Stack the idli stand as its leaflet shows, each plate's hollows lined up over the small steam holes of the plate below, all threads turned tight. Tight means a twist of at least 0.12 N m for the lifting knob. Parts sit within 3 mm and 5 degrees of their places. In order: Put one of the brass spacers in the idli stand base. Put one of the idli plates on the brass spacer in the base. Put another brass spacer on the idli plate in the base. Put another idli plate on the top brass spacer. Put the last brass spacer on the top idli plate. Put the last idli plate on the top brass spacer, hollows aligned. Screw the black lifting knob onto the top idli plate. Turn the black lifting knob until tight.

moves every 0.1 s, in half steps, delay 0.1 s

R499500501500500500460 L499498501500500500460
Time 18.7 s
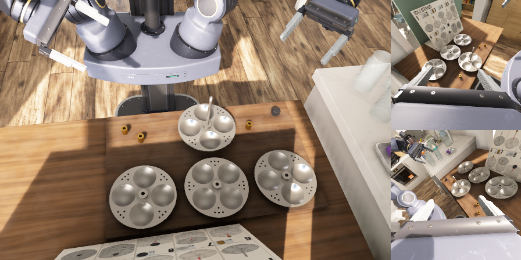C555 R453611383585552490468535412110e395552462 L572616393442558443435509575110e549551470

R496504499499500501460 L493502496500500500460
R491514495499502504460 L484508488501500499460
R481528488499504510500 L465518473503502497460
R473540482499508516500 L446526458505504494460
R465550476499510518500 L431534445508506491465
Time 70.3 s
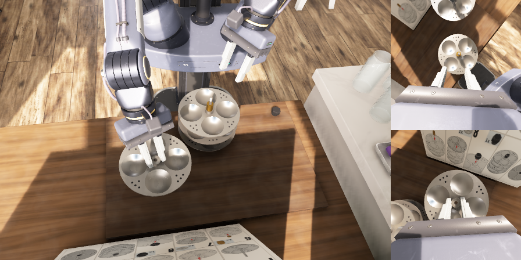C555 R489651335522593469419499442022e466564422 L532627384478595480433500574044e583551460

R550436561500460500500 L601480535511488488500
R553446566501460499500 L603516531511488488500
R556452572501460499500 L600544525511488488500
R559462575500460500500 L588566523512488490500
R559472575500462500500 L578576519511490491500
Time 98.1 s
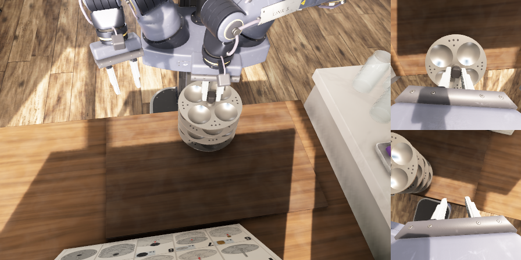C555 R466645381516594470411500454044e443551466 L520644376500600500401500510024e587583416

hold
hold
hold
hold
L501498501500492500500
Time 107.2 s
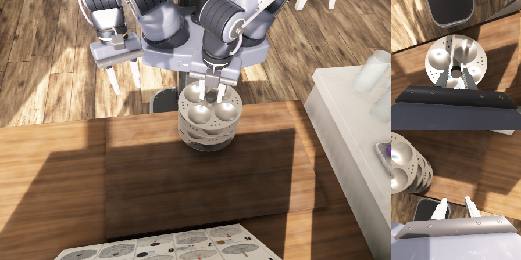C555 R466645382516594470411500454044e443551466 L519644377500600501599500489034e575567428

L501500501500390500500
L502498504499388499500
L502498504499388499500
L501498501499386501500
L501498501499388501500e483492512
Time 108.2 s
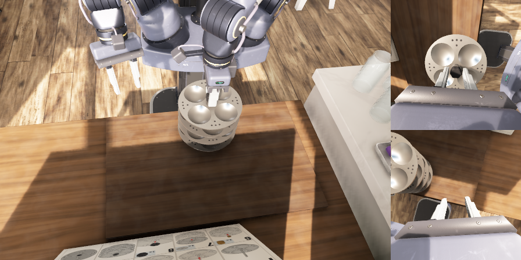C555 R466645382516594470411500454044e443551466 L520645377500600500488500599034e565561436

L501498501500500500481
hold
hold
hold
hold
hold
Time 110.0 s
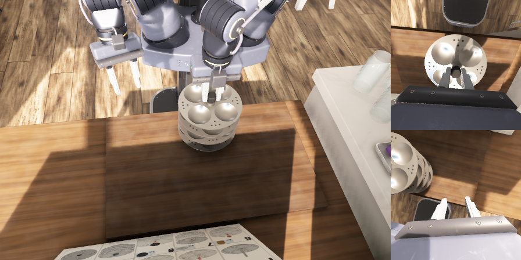C555 R466645381516594470411500454044e443551466 L520645377500600500600500506024e573566430

L500500503500612500500
L500500503500614500500
L500502503500614500500e522524480
L500502503500614500500
L500504503500612500500
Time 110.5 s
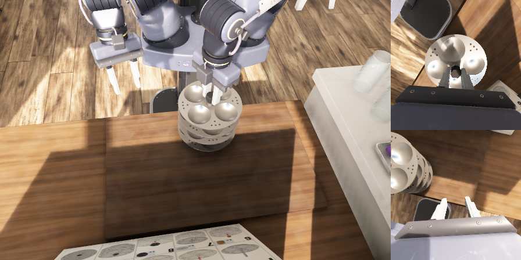C555 R466645382516594470411500454044e443551466 L520645376500600500558500418024e578570426

L500506503500610500500
L500508503500612500500
L500508503500610500500
L500508503500596500500e514526480
L500508503500580500500
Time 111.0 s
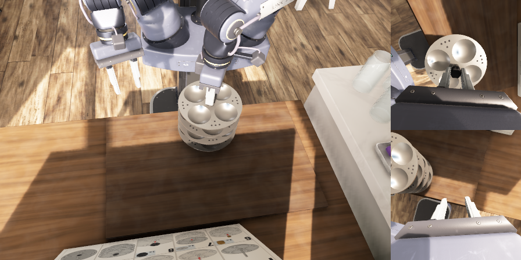C555 R466645382516594470411500454044e443551466 L520645376500600500464500407024e583575422

L500508503500560500500
L500508503500542500500
L500508503500524500500
hold
hold
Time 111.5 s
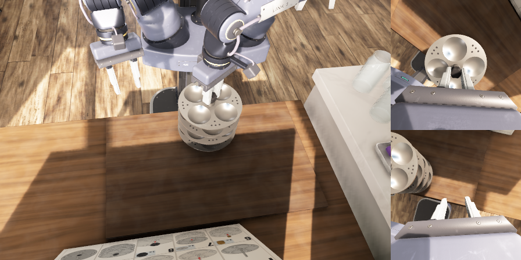C555 R466645382516594470411500454044e443551466 L520645376500600500430500428024e585578419

L501498501500500500500
hold
hold
hold
L500498503500500500520
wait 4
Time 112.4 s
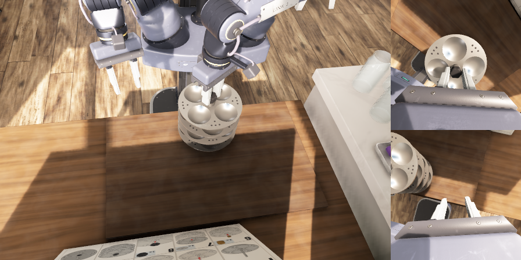C555 R466645382516594470411500454044e443551466 L520645376500600500430500429036e585578419

L501500501
hold
L503492503
L503482506
L512460517497500497500
L524436530494500495500
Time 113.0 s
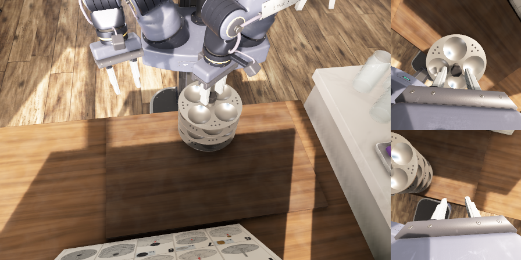C555 R466645381516594470411500454044e443551466 L520642377500600500430500429044e585577420

L538432547487500488500
L551442559481500479500
L557460565479500475500
L558472563478500477500
L547484552482500481500
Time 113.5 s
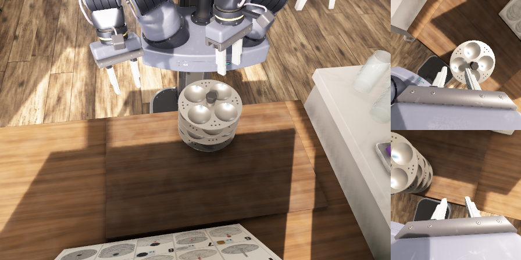C555 R466645382516594470411500454044e443551466 L531628390515598486430500429044e590565435

L532490536490500488500
L516496518496500493500
hold
hold
L500498503
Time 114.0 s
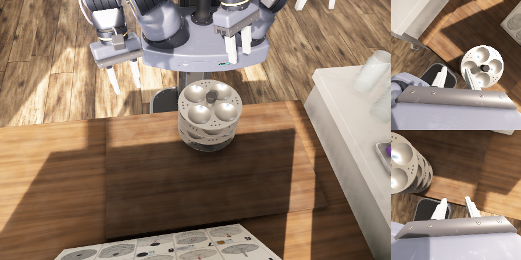C555 R466645381516594470411500454044e443551466 L537627396523595478430501429044e592560444

hold
hold
hold
hold
hold
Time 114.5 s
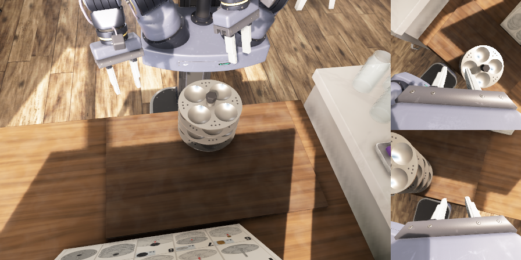C555 R466645382516594470411500454044e443551466 L537627396523595479430501429044e592559444

hold
hold
hold
hold
hold
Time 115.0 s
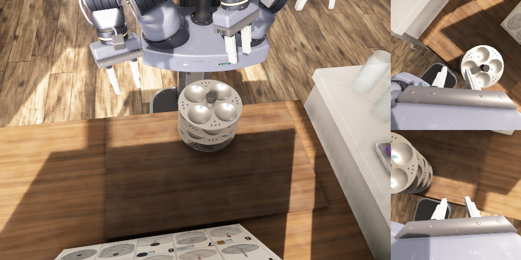C555 R466645382516594470411500454044e443551466 L537627396523595479430501429044e592560444

done
